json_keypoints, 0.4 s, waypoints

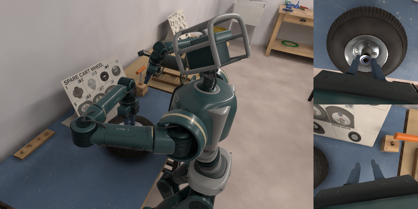R 396 -257 192, 31 -3 -95, 33 -93 14, 32. L 323 53 117, -13 1 -99, -5 -100 0, 33. Base. Camera -83 836 844, 29 -78 -56, -91 -40 10
{"right": {"points": [358.9, -253.5, 306.3, 387.4, -232.9, 188.6, 404.7, -281.9, 195.9]}, "left": {"points": [338.5, 52.4, 236.2, 321.2, 26.9, 117.2, 324.0, 80.0, 117.3]}, "base": [0.0, 0.0, 0.000]}

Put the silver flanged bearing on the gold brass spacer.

{"left": {"points": [338.5, 52.3, 231.3, 321.1, 42.6, 112.5, 322.2, 63.4, 112.5]}, "base": [0.0, 0.1, 0.000]}
